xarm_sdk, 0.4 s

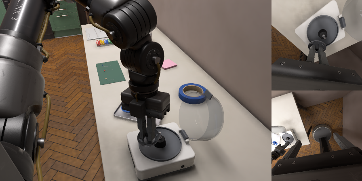R 454 50 384, 0 0 -100, 0 -100 0, 110. L 325 389 119, -2 -17 -99, 70 -71 11, 13. Camera 221 25 526, 18 80 -58, 97 -25 -5
right.set_servo_cartesian([454.5, 50.3, 383.9, 179.9, 0.0, 0.1])
right.set_gripper_position(850)
left.set_servo_cartesian([325.2, 388.8, 118.6, 173.7, 7.5, 43.8])
left.set_gripper_position(101)

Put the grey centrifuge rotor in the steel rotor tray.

right.set_servo_cartesian([454.4, 49.9, 383.9, 179.9, 0.0, 0.1])
left.set_servo_cartesian([340.7, 429.9, 149.7, 178.0, 9.7, 29.8])
left.set_gripper_position(67)
